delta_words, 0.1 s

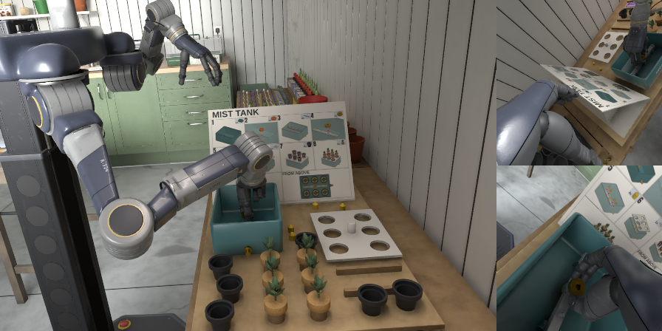R -35 493 912, 0 100 -1, -10 1 99, 22, tips 13 29 123, 24 66 125, 6 66 125, -10 40 61, -21 40 55. L -168 199 1230, 0 100 0, -92 0 40, 96, tips 15 12 123, 21 -106 124, 4 -106 125, -13 -107 122, -28 -104 102. Base. Camera 560, -2 37 93, 100 6 0

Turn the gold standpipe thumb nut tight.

R right 0 cw 22 close 15t504511497i499493498m499495498r500500498l500500498 L right 0 B500500500
